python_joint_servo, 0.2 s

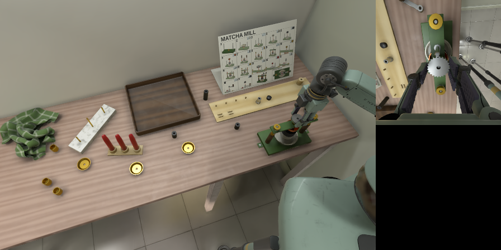R joints 64 111 -61 122 -57 102 134, 565 20 177, 0 0 -100, -93 -37 0, 43. Torso joints 611. Base. Camera 30 364 941, 50 8 -86, 14 -99 -1
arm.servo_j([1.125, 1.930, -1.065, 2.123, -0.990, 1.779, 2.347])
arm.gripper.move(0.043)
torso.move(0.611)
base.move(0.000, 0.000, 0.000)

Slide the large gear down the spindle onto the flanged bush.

arm.servo_j([1.127, 1.920, -1.081, 2.140, -1.005, 1.765, 2.350])
arm.gripper.move(0.038)
